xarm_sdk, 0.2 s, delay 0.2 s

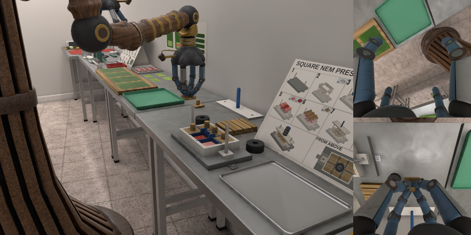R 540 -174 119, 1 1 -100, 87 49 1, 12, tips 0 -15 179, 16 0 179, 0 17 179, -16 0 179. L 425 252 325, 0 0 -100, 0 -100 0, 195, tips 0 110 179, 110 0 179, 0 -110 179, -110 0 179. Base. Camera -236 -1056 424, 59 73 -34, 77 -63 -2
right.set_servo_cartesian([540.5, -174.3, 118.9, 179.2, -0.5, 119.3])
right.set_gripper_position(53)
right.move_thumb(0.0, -15.3, 179.1)
right.move_index(15.7, 0.2, 179.0)
right.move_middle(-0.2, 16.6, 179.5)
right.move_ring(-16.5, 0.3, 178.6)
left.set_servo_cartesian([424.5, 251.7, 325.3, 179.9, 0.1, 0.0])
left.set_gripper_position(850)
left.move_thumb(0.0, 109.8, 178.8)
left.move_index(109.8, 0.0, 178.8)
left.move_middle(0.0, -109.8, 178.8)
left.move_ring(-109.8, 0.0, 178.8)
base.move(0.0, 0.0, 0.0)

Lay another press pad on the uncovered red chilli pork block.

right.set_servo_cartesian([489.7, -250.2, 155.7, 180.1, 0.0, 119.2])
right.set_gripper_position(0)
right.move_thumb(0.0, -5.3, 173.9)
right.move_index(1.5, 0.0, 171.1)
right.move_middle(-0.1, 1.3, 170.6)
right.move_ring(-3.5, 0.2, 171.6)
left.set_servo_cartesian([424.7, 251.7, 325.3, 180.0, 0.0, 0.0])
base.move(-0.1, -0.1, 0.0)
